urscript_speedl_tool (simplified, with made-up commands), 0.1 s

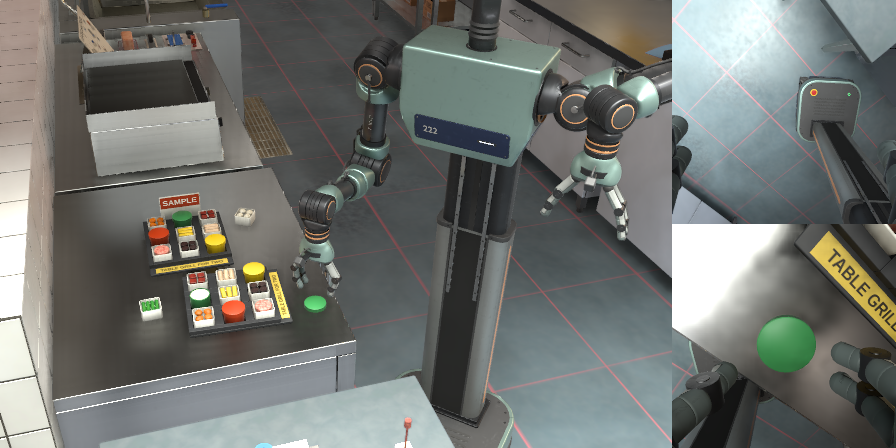R -29 1162 1498, -1 100 0, -86 -1 51, 65, tips 0 -42 146, 12 41 147, -12 40 147. L 495 784 1231, 0 100 0, -88 0 47, 126, tips 0 75 145, 12 -74 147, -12 -74 147. Base. Camera 1226, 1 55 84, 100 -2 0

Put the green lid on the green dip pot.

right: speedl(in_tool([0.000, 0.000, 0.000, 0.00, 0.00, 0.00]), a=5)
right: rq_move(123)
right: set_thumb([0.000, 0.000, 0.000])
right: set_index([0.000, 0.000, 0.000])
right: set_middle([0.000, 0.000, 0.000])
left: speedl(in_tool([0.000, 0.000, 0.000, 0.00, 0.00, 0.00]), a=5)
left: rq_move(0)
left: set_thumb([0.000, 0.000, 0.000])
left: set_index([0.000, 0.000, 0.000])
left: set_middle([0.000, 0.000, 0.000])
set_base([0.000, 0.000, 0.00])
